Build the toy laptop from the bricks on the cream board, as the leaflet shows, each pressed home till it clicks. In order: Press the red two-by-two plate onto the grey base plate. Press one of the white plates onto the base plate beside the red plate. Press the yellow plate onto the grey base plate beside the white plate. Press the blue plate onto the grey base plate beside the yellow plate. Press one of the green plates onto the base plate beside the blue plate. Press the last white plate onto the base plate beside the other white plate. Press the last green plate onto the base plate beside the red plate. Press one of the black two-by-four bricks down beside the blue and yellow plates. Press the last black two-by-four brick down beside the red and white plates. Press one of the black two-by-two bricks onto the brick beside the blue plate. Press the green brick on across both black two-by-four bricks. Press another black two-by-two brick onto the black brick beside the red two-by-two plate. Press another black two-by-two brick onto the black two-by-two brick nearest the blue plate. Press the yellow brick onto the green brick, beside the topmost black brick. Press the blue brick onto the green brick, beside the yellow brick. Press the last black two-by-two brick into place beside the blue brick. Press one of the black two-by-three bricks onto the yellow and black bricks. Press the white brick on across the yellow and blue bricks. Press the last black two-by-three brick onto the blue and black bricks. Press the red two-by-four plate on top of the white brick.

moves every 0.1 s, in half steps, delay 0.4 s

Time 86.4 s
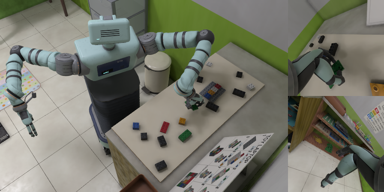C553 R358765402500600500541500409081t513490603i518589604m503590605e328721493 L569754425493599491406491467016t514481591i514441591m505463556e579689486

L537508567497470501500
L528512553497470501500
L519516533497478501500
L509516516500488500500
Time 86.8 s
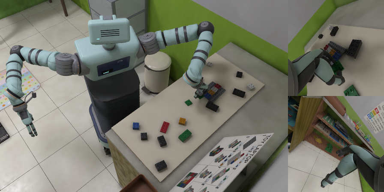C553 R358765402500600500541500409081t513490603i518589604m503590605e328721493 L581755446494599487417488445016t514481591i514441591m505463556e582690506

L503510508
L498502504500498500500
hold
hold
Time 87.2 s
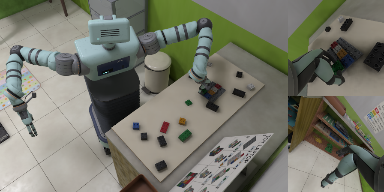C553 R358765402500600500541500409081t513490603i518589604m503590605e328721493 L586758456495599484429485431016t514481591i514441591m505463556e583693517

hold
hold
L500496500
Lt499497499
hold
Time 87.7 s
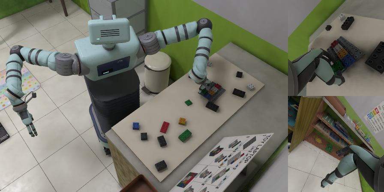C553 R358765402500600500541500409081t513490603i518589604m503590605e328721493 L586759456496599484430485430016t514481591i514441591m505463556e583693517

hold
L500500500
L501502498
L502504501
L501504503
L500500500
